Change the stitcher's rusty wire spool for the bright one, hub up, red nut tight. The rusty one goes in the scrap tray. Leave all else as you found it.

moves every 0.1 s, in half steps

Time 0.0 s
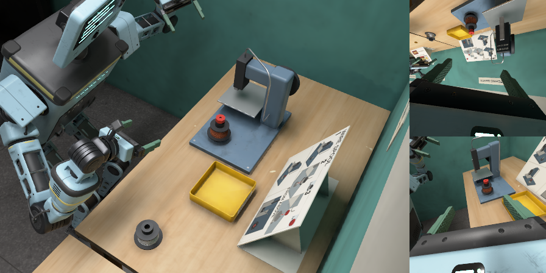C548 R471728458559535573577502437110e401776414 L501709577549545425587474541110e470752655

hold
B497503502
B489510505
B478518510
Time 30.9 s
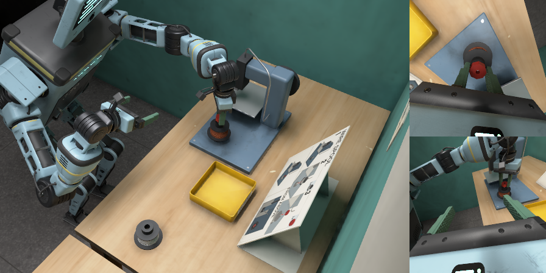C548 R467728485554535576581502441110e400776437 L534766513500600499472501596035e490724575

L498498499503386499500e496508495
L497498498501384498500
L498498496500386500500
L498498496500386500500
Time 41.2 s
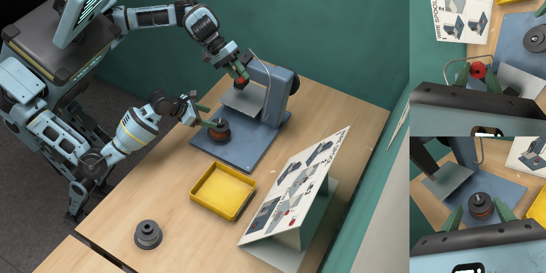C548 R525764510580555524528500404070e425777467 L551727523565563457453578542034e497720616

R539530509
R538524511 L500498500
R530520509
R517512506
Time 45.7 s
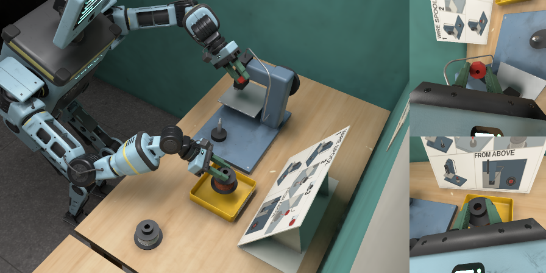C548 R537766450582555485482500402035e422768452 L552727523565563457453577542034e497720616

R498556499e483516490
R498552499
R498544499
R497530501
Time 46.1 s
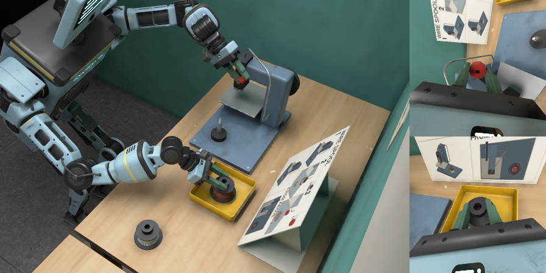C548 R536777449582555485482500402035e419772451 L552727523565563457453577542034e497720616

R499512502
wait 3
R500498500500500500500
hold
hold
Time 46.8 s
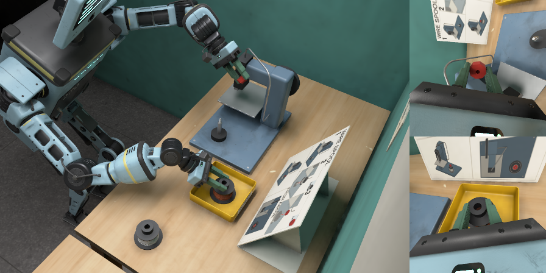C548 R536779449583554485482500402035e418773451 L552727523565563457453577542034e497720616

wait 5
R500500500500500500535
hold
hold
hold
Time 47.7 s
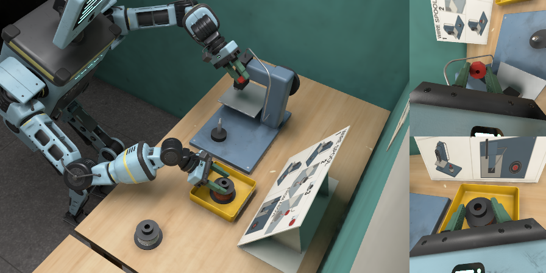C548 R537779449583554485482500402065e418773451 L552727524565563457453577542034e497720616

hold
hold
R496498500
R479486492
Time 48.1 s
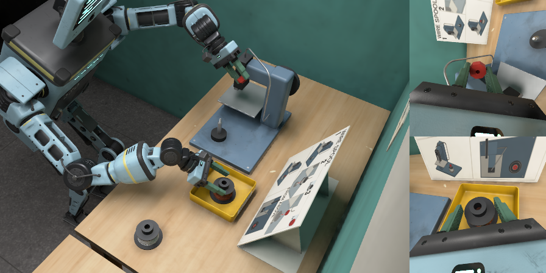C548 R536779449583554485482500402070e418773451 L552727524565563457453577542034e497720616

R457474481500502500500
R433476467502508501500
R416484454501514503500
R407490444501516503500
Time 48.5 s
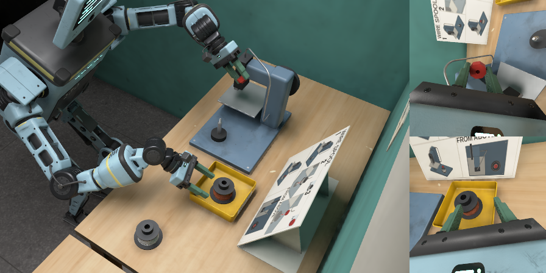C548 R520774441581555479475500403070e409776444 L552727523565563457453577542034e497720616

R406492443502516501500
R405492445502516501500
R404490447501514503500
R403488448501514503500
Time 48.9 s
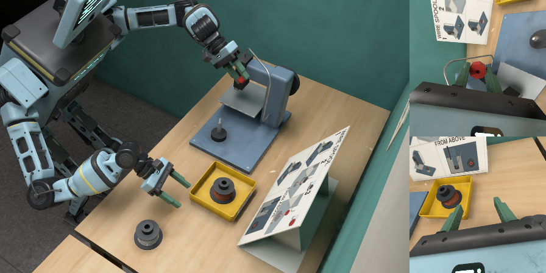C548 R502772431578556472466500406070e393778435 L552727523565563457453578542034e497720616

R402488450499516502500
R401488452500516500500
R402490453502514501500
R401494452501514503500
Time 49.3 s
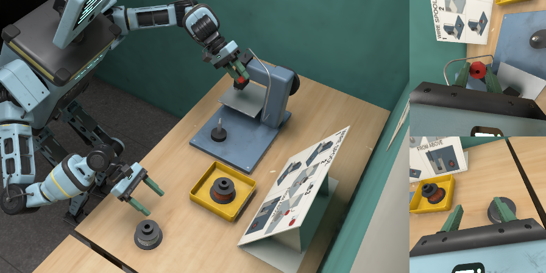C548 R478769420574556462454500411070e375777428 L552727523565563457453578542034e497720616

R407498453501516503500
R430504461501516503500
R457508470502514501500
R480506483
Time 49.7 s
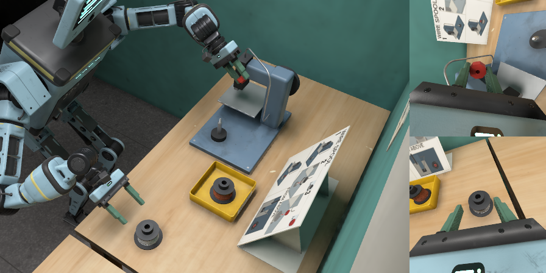C548 R466769413569557456446500416070e361775425 L551727524565563457453578542034e497720616

hold
hold
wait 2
R501502498
R499502497
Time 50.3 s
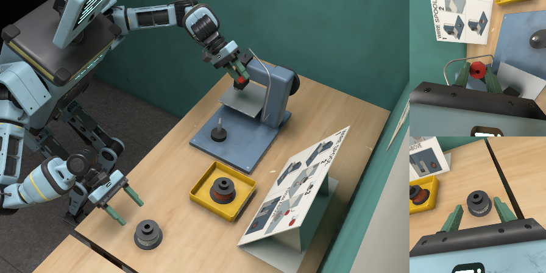C548 R465770412569557455445500416070e360774425 L552727524565563457453577542034e497720616

R499502497
hold
hold
R503502499
R517514494
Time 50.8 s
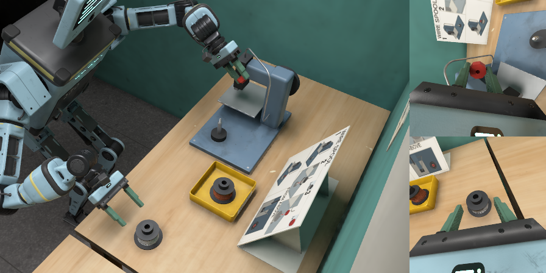C548 R465770411569557455445500416070e360774425 L551727523565563457453577542034e497720616

R533528487
R541534483
R542534481
R536530482
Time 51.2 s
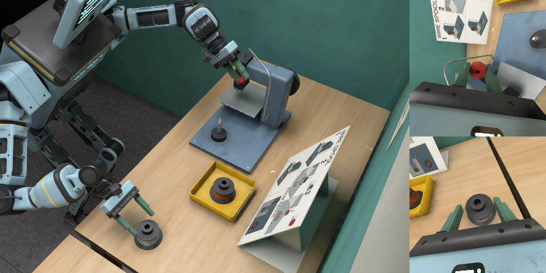C548 R474778408569557455445501416070e366778427 L552727523565563457453577542034e497720616

R528522484 L500500500
R515512490
R505504496
hold
hold
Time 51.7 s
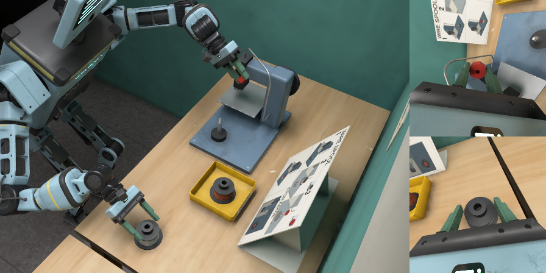C548 R477780406569557455445500416070e368779428 L552727523565563457453577542034e497720616

hold
R500500500499500502460
R500500500499500502460
R500500500500500500460
R500500500500500500460
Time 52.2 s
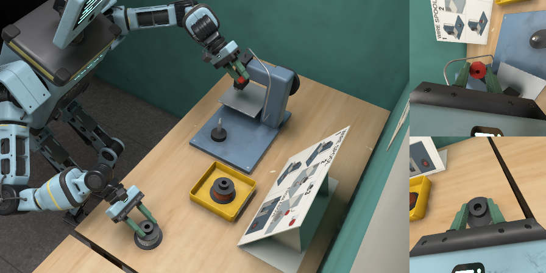C548 R477780406568557455445500416043e369779428 L552727523565563457453577542034e497720616

R500500500500500500464
hold
R501498503
R508484514500498500500
R518466532500494500500
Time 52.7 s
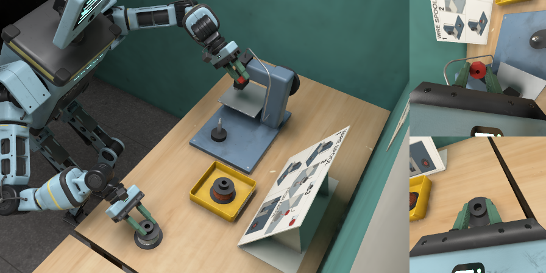C548 R477780407568558456446500416035e370779428 L552727523565563457453577543034e497720616

R534456560499486497500
R543458584499478497500
R547464593498476499500
R548468594498478499500
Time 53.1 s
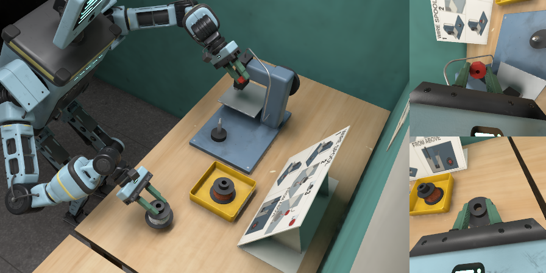C548 R486772423574557465458500409035e380778430 L552727523565563457453577542034e497720616

R549472597501478498500
R547470596501478498500
R546470595498480499500
R545468592498480499500
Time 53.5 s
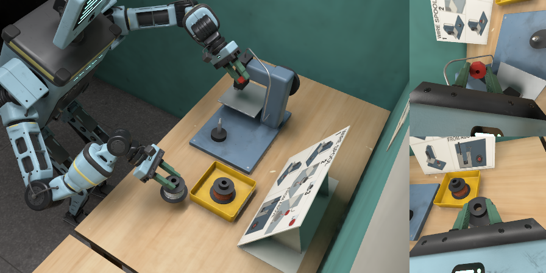C548 R497766443579557477472500404035e393778435 L552727523565563457453577542034e497720616

R546468595501480498500
R544466594501480498500
R544466594500480500500
R545464592500482500500
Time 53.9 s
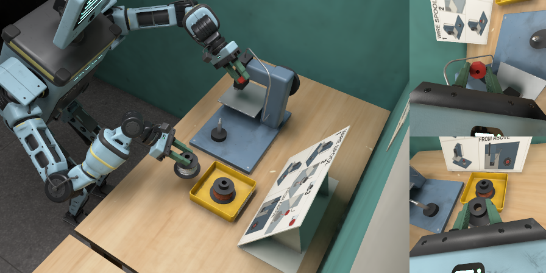C548 R507760463581558489487500401035e408775442 L552727523565563457453577542034e497720616

R545464592500482500500
R545466592499480497500
R545466592499480497500
R546466591500480500500
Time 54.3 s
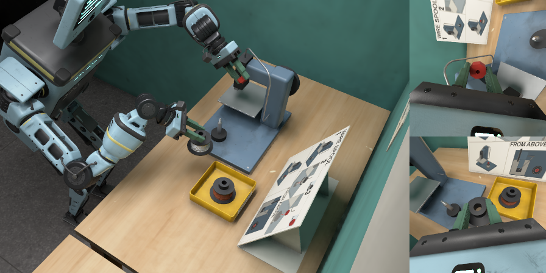C548 R517753483582557501501500400035e421769451 L552727523565563457453577542034e497720616

R548466592500480500500
R548470592501478498500
R549478593501474498500
R546484586498474499500
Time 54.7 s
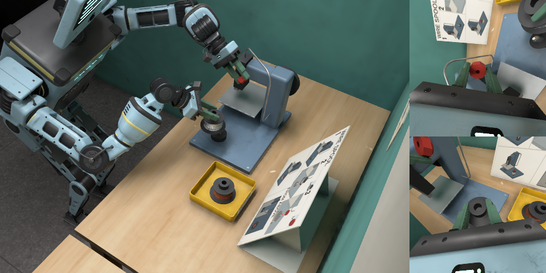C548 R528748503580557515518500402035e432761462 L552727523565563457453577542034e497720616

R534494565498476499500
R518502536501480498500
R506504513501488498500
hold
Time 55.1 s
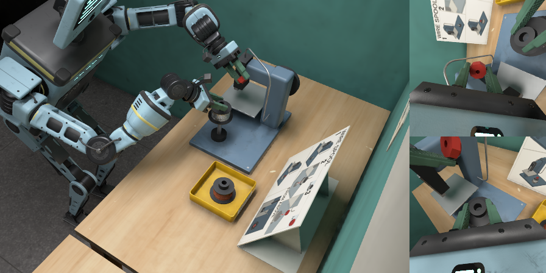C548 R534748513578557526532500405035e435758467 L552727523565563457453577542034e497720616

hold
hold
hold
R499516497
R499536497
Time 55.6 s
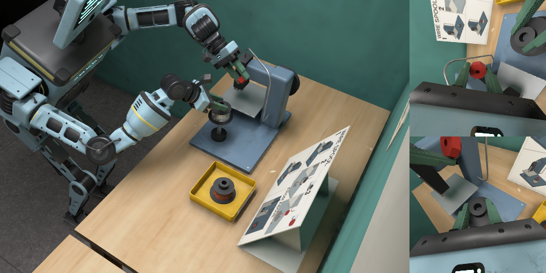C548 R534749513578557526532500405035e435759467 L552727523565563457453577542034e497720616

R498546499
R497542501500498500500
R499544502
R499546497
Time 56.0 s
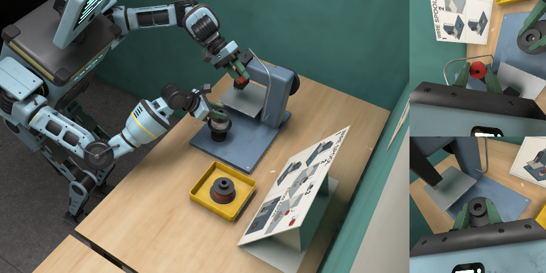C548 R534759513577557527533500406035e432765466 L552727523565563457453577542034e497720616

R499544497
R498540499
R498536499
R498528499
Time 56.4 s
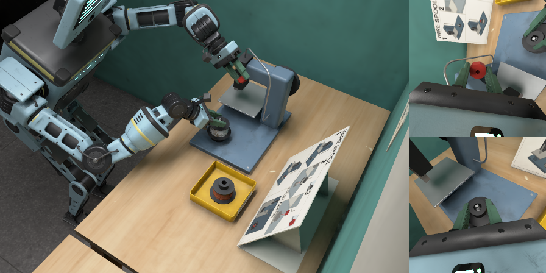C548 R534769513577557527533500406035e429770466 L552727524565563457453577542034e497720616

R498514499
hold
hold
R498498499500500500500
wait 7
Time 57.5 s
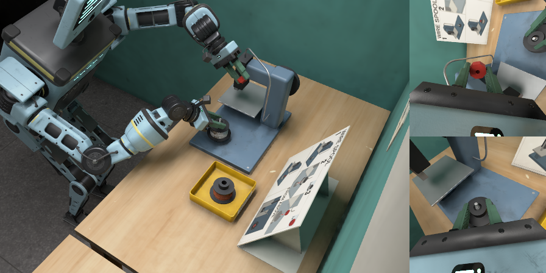C548 R534770513578557527533500406035e429771466 L552727524565563457453577542034e497720616

R498496499500500500535 L498500499502500501500
R500500500 L497508498507498509500
R496498500 L495518497511498516500
R479486492 L492534493514498523500
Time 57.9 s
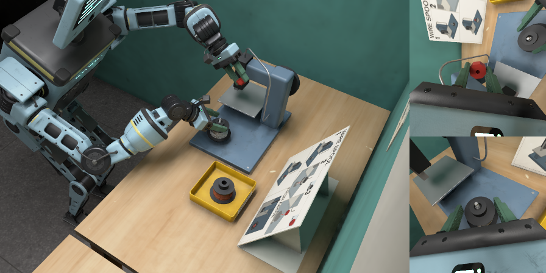C548 R533770512578557527533500406069e429771466 L551729523562568461448573545034e497719613

R462466482 L487548490516498528500
R445448471 L481558484519496530500
R436440464 L476562481519496530500
R435440454 L475562480519498530500
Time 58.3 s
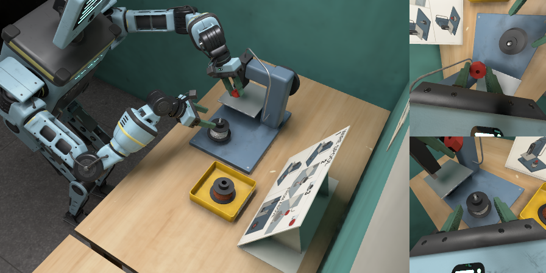C548 R521758506578557527533500406070e425770458 L547743520543586474432550553034e497720603

R436444447 L475558480517498529500
R447454452 L472550481517496529500
R458466461 L469544481519496530500
R477482479 L470534484519496530500
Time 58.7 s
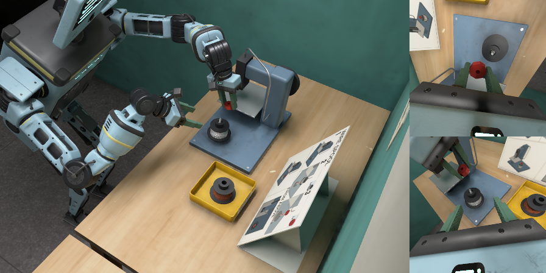C548 R511750497578557527533500406070e419768449 L541752516525596485422529556034e495721590

R492494493 L471526487517498529500
L473518491517498529500
L475516494516498528500
L480522495510498518500
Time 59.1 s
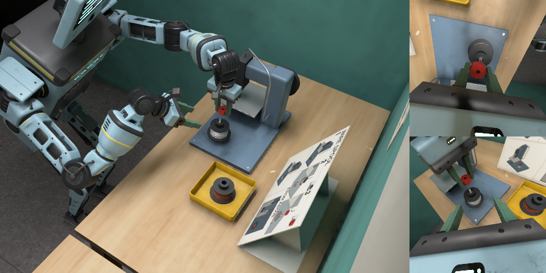C548 R510749496578557527533500406070e419768448 L535757514502600499418502557034e489720575

L486530496505498508500
L496522500
hold
hold
hold
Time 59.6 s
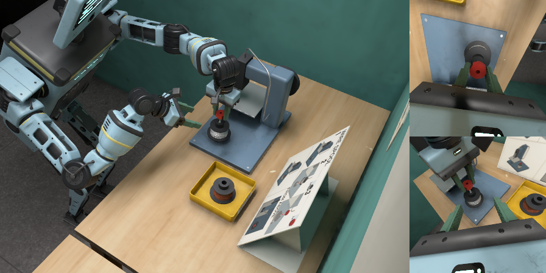C548 R510749496578557527533500406070e419768448 L534761513500600500417500556034e489722573

L500502500
L500504500
L500508500
L503508499
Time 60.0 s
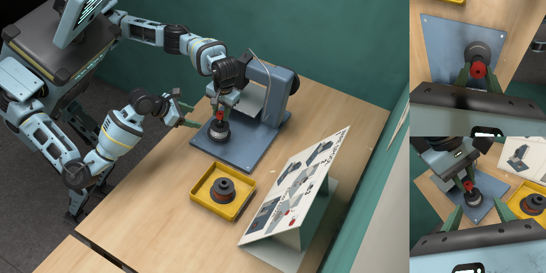C548 R510749496578557527533500406070e419768448 L534762513500600500417500556034e489723574

L502510501
L500512500
L500512500
L498512499
